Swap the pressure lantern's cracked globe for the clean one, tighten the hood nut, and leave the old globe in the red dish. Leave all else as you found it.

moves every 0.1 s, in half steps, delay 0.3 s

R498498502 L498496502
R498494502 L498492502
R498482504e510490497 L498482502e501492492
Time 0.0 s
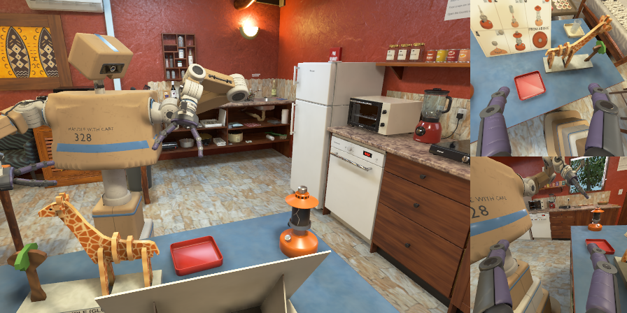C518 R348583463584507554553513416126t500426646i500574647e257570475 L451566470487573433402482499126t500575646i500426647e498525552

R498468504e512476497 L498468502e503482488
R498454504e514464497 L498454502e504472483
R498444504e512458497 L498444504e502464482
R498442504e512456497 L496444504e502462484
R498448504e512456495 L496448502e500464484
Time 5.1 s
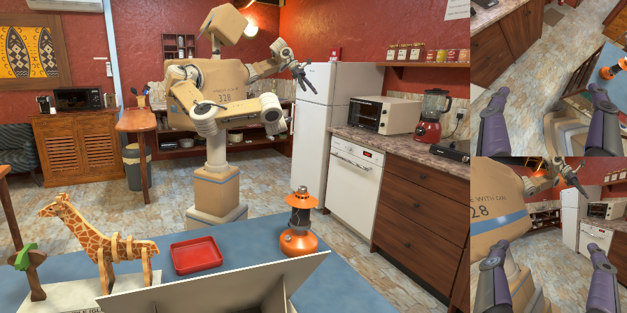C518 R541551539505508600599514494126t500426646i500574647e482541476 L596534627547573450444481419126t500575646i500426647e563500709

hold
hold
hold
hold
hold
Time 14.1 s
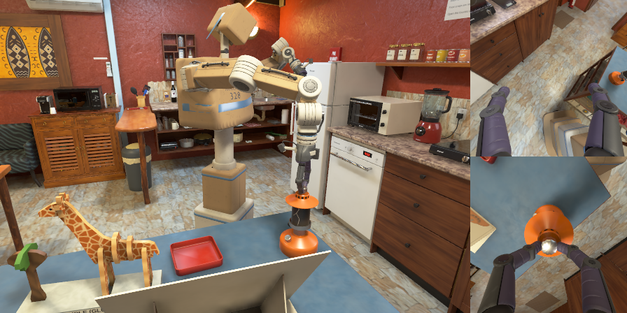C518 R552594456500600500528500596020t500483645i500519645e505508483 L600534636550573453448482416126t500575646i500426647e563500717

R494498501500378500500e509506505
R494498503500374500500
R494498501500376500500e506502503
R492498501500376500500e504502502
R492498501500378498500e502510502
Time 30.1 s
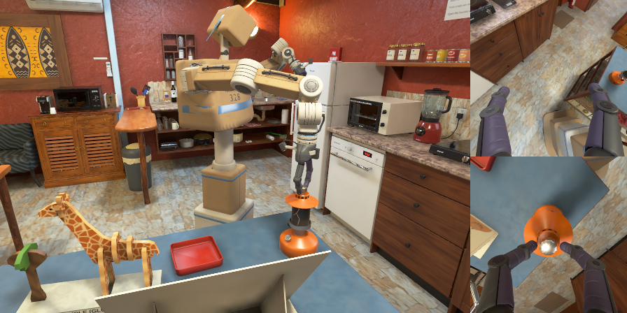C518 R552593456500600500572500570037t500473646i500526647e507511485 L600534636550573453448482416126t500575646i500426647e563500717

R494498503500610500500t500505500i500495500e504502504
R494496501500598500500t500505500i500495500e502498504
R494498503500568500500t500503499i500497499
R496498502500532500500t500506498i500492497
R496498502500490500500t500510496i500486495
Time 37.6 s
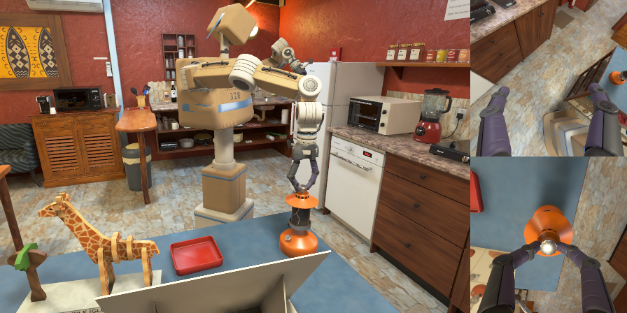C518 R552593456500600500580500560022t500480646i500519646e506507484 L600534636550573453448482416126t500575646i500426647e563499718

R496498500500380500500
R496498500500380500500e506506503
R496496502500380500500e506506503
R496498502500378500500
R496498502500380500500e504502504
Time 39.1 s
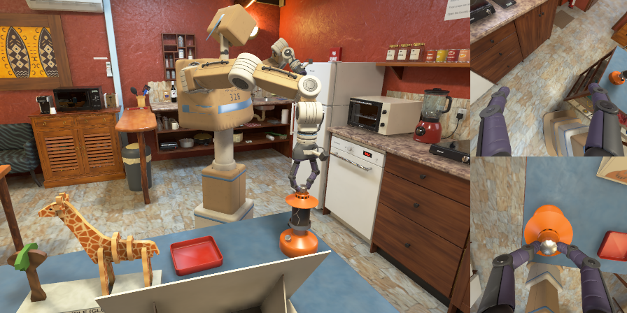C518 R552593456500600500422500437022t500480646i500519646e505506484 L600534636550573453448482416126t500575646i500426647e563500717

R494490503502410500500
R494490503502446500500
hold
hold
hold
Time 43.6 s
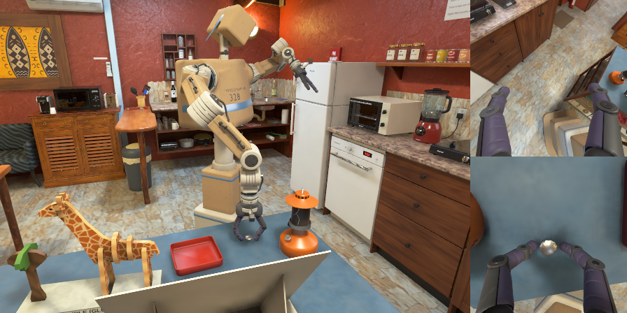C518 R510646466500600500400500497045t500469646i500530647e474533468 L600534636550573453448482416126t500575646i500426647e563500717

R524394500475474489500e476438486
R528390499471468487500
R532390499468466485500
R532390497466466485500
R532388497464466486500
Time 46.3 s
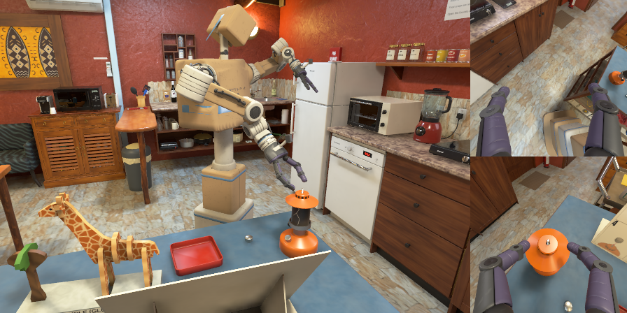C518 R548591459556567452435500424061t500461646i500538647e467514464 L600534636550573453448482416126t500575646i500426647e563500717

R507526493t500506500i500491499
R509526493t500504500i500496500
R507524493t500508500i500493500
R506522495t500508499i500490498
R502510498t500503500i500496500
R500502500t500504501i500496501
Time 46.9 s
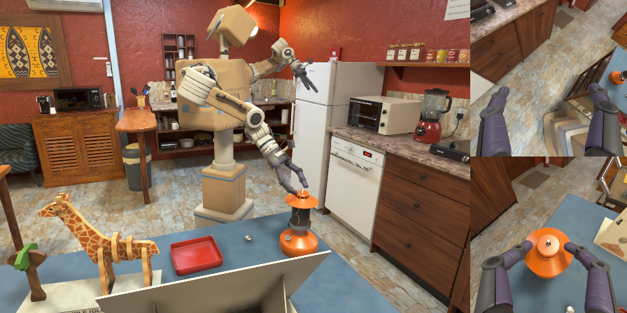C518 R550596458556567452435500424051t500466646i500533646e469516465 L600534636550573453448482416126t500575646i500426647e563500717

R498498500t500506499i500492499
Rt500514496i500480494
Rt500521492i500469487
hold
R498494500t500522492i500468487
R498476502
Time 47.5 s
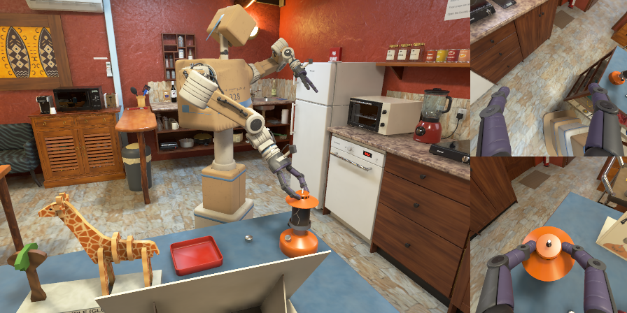C518 R551599457556567452435500424037t500474645i500526646e470518465 L600534636550573453448482416126t500575646i500426647e563500717

R498454502
R496426500
R491410495
R465426475500508500500
R439458456500516500500e449482495
R424494443500520500500e439500496
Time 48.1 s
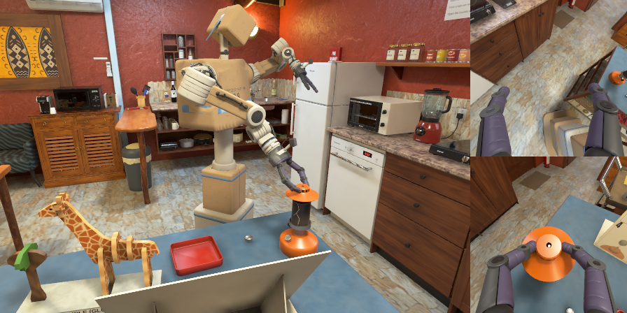C518 R551591457557567452435500424036t500474645i500526646e468515465 L600534636550573453448482416126t500575646i500426647e563500717

R419518440498520500500e437514496
R424540443498520502500
R428556449500522500500
R437572456500522500500
R444584462498520500500
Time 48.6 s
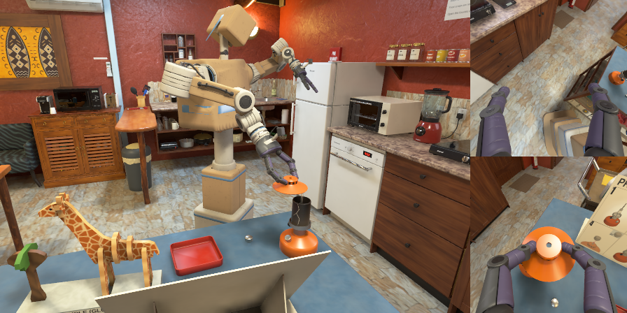C518 R535584445550567445426500433036t500474645i500526646e451513464 L600534636550573453448482416126t500575646i500426647e563500717

R455592470498514500500e498540502
R466598479500510500500e510548503
R477602488500506498500e532548503
R487608495500504498500e551554505
R496612500e555564510
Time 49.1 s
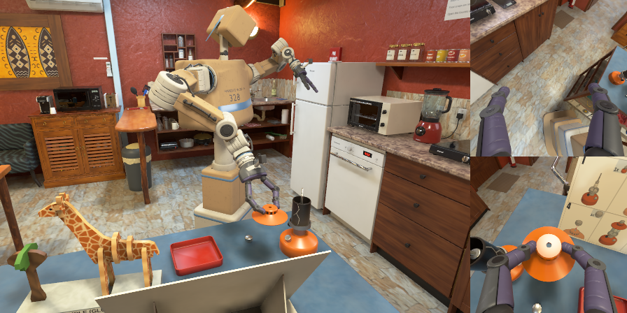C518 R521605434539567437416499446036t500474645i500526646e448522464 L600533636550573453448482416126t500575646i500426647e563500717

R498608504e552570517
R499596506
R499576506
R501552506
R498534504
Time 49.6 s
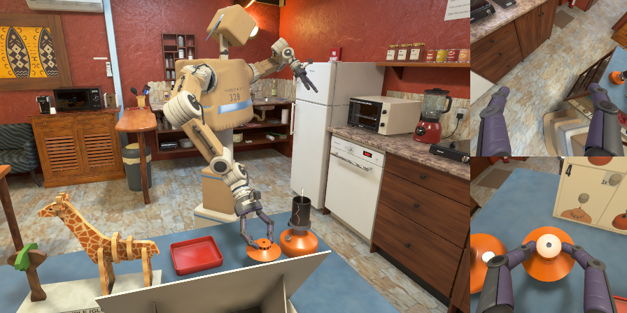C518 R518631432538567436414499449036t500474645i500526646e459535466 L600534636550573453448482416126t500575646i500426647e563500717

R498514504
hold
hold
hold
Rt500511497i500483495
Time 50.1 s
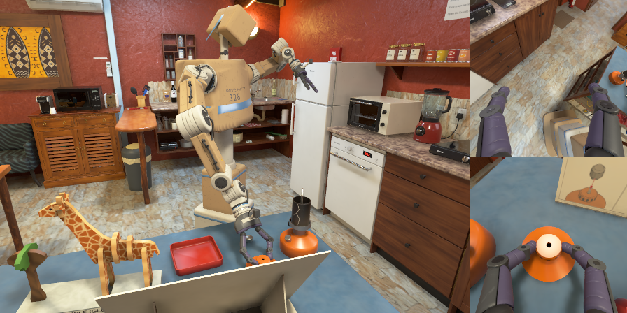C518 R518644433538567436414500449036t500474645i500526646e465544470 L600534636550573453448482416126t500575646i500426647e563500717

Rt500501500i500499500
Rt500498500i500502500
Rt500496500i500504500
Rt500494500i500506500
Rt500494500i500506500
R498498500i500504500
hold
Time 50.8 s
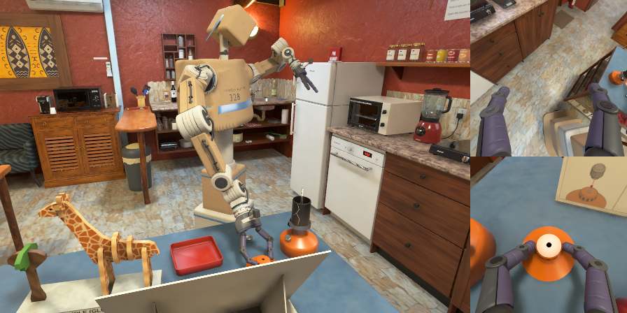C518 R519644433538567436414500449044t500470646i500530646e465544470 L600534636550573453448482416126t500575646i500426647e563500717

R496488504t500489500i500511500
R491472513t500487500i500513500
R486448522
R485426532500498500500i500505500
R488410537500496500500
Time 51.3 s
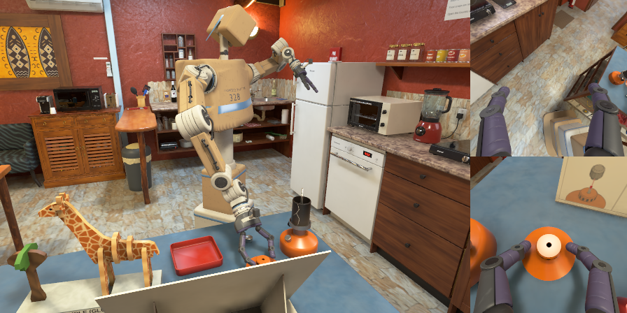C518 R518643433538567436414500449063t500460646i500539646e465544470 L600534636550573453448482416126t500575646i500426647e563500717

R494402539500494500500
R506398540500490498500
R518400538498488498500
R528400535498486498500
R538402534498482498500
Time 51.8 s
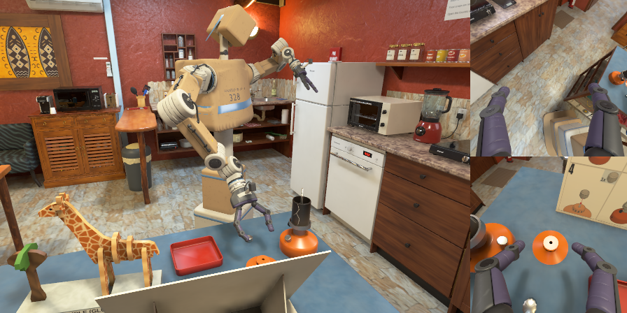C518 R516623442540567438416500446078t500452646i500547646e453532465 L600534636550573453448482416126t500575646i500426647e563500717

R548404537500480498500
R554414541500480500500
R561432546498480500500
R572450551498480500500
R573478545500484500500e582488496
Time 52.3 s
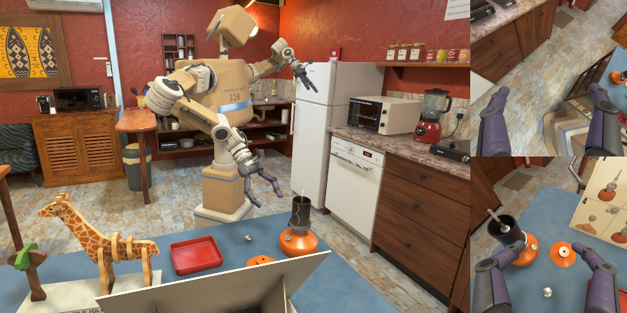C518 R527597453551566444426501433078t500452646i500547646e445521465 L600534636550573453448482416126t500575646i500426647e564500717

R565506529500488500500
R547526511500492500500
R528532499
R514524495
R504510498
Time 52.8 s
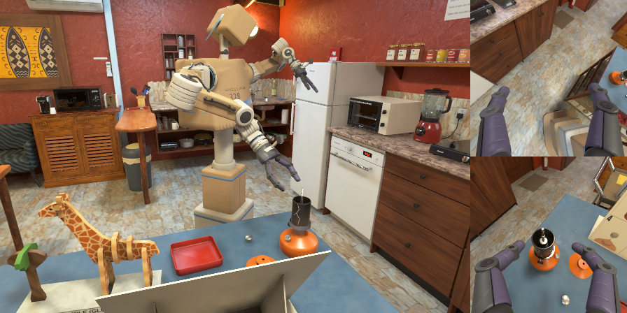C518 R544593462557565451435500424078t500452646i500547646e461520464 L600534636550573453448482416126t500575646i500426647e563500717

hold
hold
hold
R502512498
R508524495t500505500i500495500
R511530493i500494500
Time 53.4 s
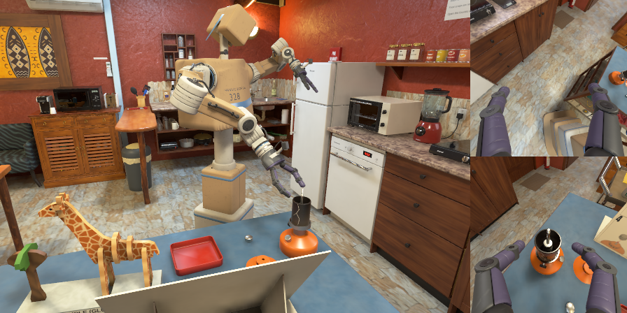C518 R546597461558565451435500424078t500452646i500547646e463522464 L600534636550573453448482416126t500575646i500426647e563500717

R511530491i500496500
R509528491t500505500i500493500
R507526491i500495500
R507524491t500501500i500498500
R507522493t500506500i500492499
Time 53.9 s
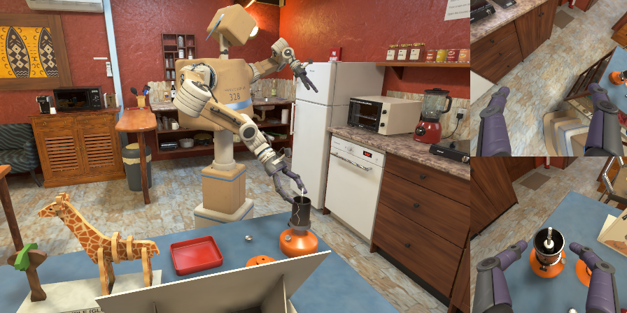C518 R549604459558566451435500424068t500457646i500542646e466526465 L600534636550573453448482416126t500575646i500426647e563500717

R504512496t500504500i500495500
Rt500505500i500495500
Ri500496500
Rt500508499i500488498
Rt500513498i500481496
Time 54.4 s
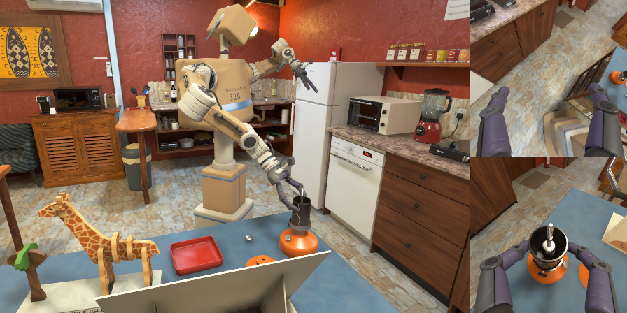C518 R551609457558565451435500424056t500463646i500535646e468528466 L600534636550573453448482416126t500575646i500426647e563500717

Ri500480495
R498496500t500515497i500479495
R498480500
R498458500
R498434500
R498416502
R500408500
R500404500
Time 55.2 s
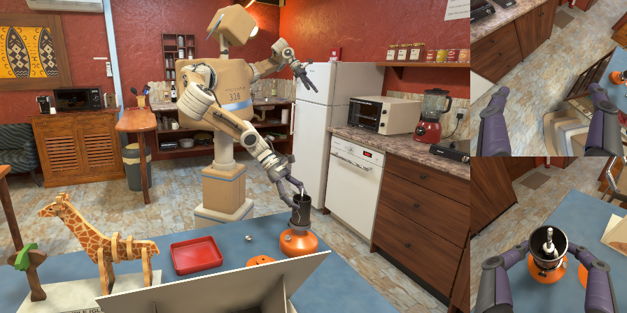C518 R551604457558565451436500423053t500465646i500533646e466525465 L600534636550573453448482416126t500575646i500426647e563500717

R500404500e508452497
R500404498
R505410491
R514408484
R531414473
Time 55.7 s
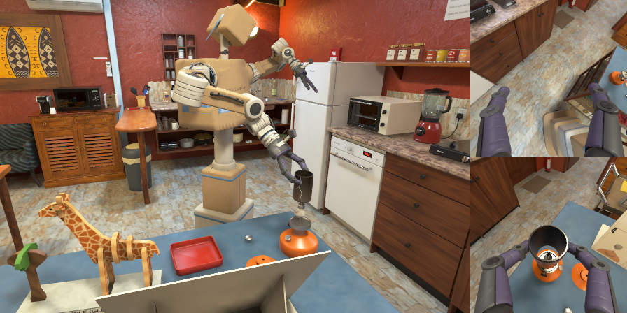C518 R551582457558565452436500423053t500465646i500533646e464514464 L600534636550573453448482416126t500575646i500426647e563500717

R541422466
R537440470
R524458479
R511476491
hold
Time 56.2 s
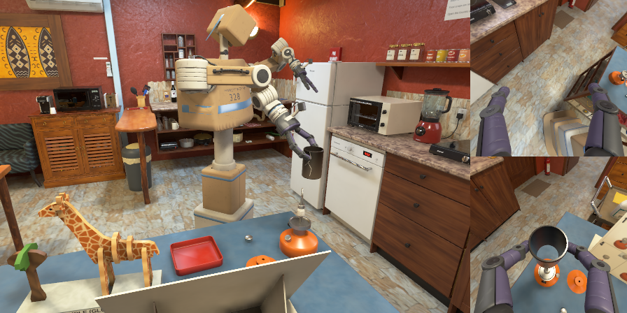C518 R558561451558566452436500423053t500465646i500533646e468506465 L600534636550573453448482416126t500575646i500426647e563500717

hold
hold
hold
R498496500 B498499501
B494496504
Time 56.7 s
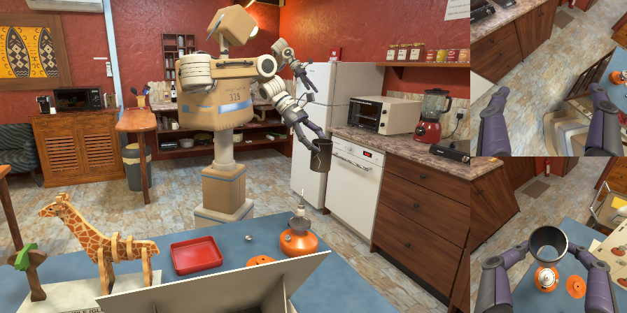C518 R560557449558565451436500424053t500465646i500533646e469505466 L600534636550573453448482416126t500575646i500426647e563500717

B489492506
R492496501 B484488508
B479485511
B475482513
B470479516
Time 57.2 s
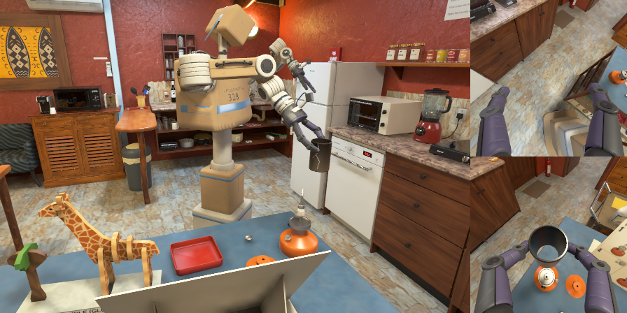C518 R558557450559565452437500423053t500465646i500533646e466505464 L595534637550573454449482416126t500575646i500426647e556500718

B467476518
B462472520
B459471521
B455468524
B452465526
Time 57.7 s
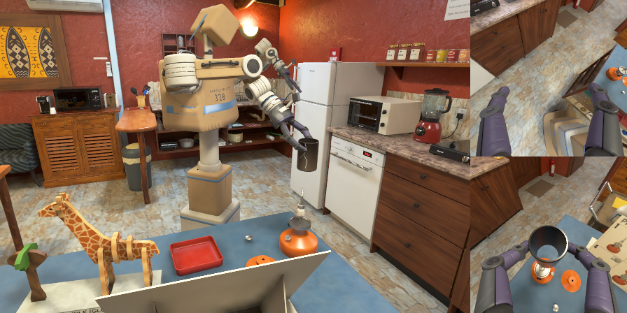C518 R548557451561565456441500419053t500465646i500533646e455505460 L574534640553573457454482413126t500575646i500426647e531500718

B450463527
B447461528
B445459530
B443458531
B443458531
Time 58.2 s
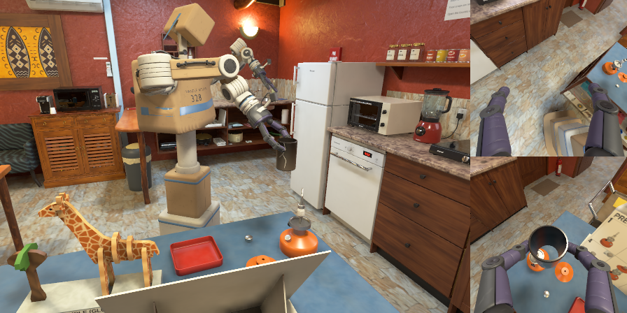C518 R532557452565565461449500414053t500465646i500533646e439505453 L540534642556573462462482409126t500575646i500426647e491500716

B441456531
B441456531
B441456531
B442457531
B442457531
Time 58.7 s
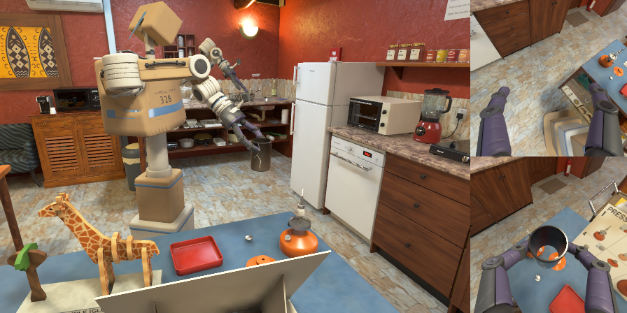C518 R512557450569565469459500409053t500465646i500533646e419505441 L499534641560573468473482406126t500575646i500426647e442500709

B443458531
B444459530
B446460529
B448461528
B451464526
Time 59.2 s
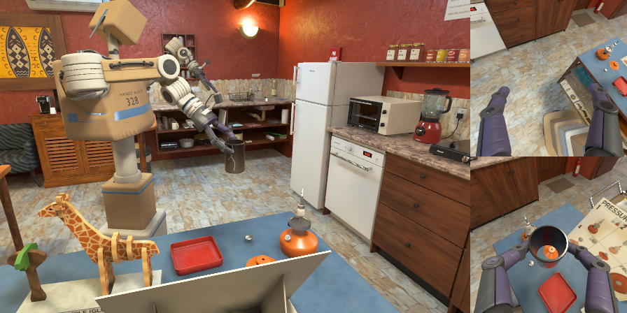C518 R493557447572565476469500405053t500465646i500533646e402505428 L459534635564573475483482403126t500575646i500426647e395500696

B453466525
B457468523
B460471521
B464474519
B468477517
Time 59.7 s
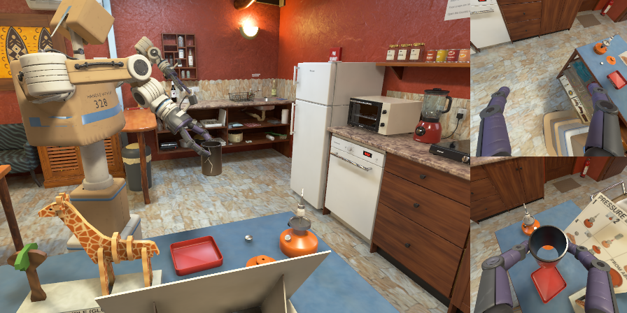C518 R478557442574565483477500403053t500465646i500533646e391505417 L429534627565573481491482402126t500575646i500426647e364500685

B473480515
B477483512
B482487510
B487491507
B491494504
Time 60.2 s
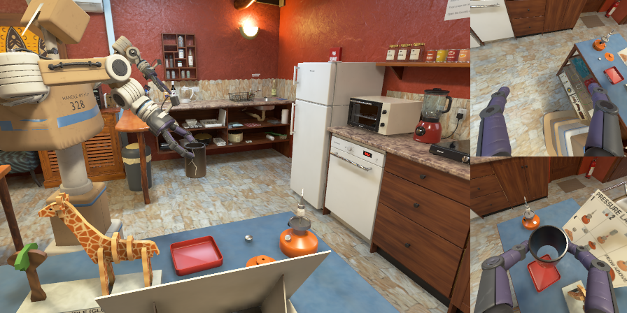C518 R468557439575565487483500401053t500465646i500533646e382505408 L408534620566573485498482402126t500575646i500426647e337500673

hold
hold
hold
hold
hold
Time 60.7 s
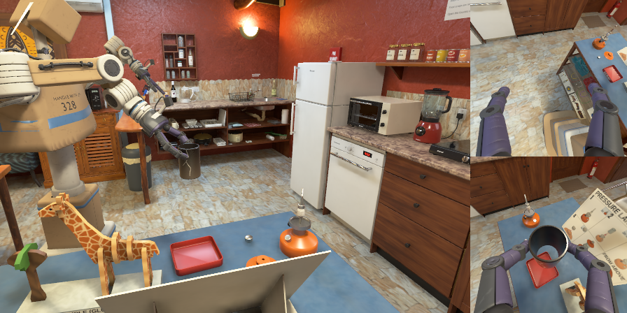C518 R465557437575565489485500401053t500465646i500533646e378505404 L401534617567573486499482402126t500575646i500426647e328500668

hold
hold
hold
hold
R496516502
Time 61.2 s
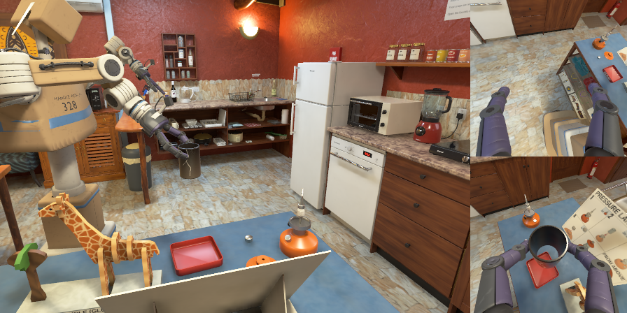C518 R464557437575565489485500401053t500465646i500533646e378505404 L401534618567573486499482402126t500575646i500426647e328500668

R497538506
R495568511500498500500
R495586513
R495602513500496498500
R495608513
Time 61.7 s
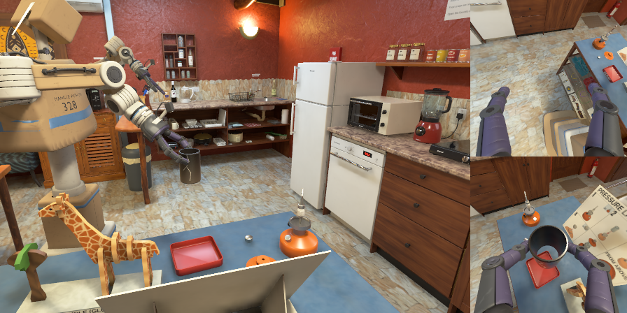C518 R465565439575566489485500401053t500465646i500533646e379508404 L401534618567573486499482402126t500575646i500426647e328500668

R495610511
R495610511502496500500
R495610509e512548519
R495610509500496498500
R497606508500496498500
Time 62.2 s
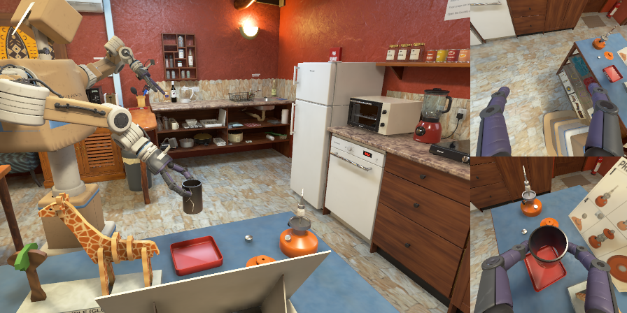C518 R464593442575566490487500401053t500465646i500533646e381522406 L401534618567573486499482402126t500575646i500426647e328500668

R497598506
R496576504
R496550500
R496524500
hold
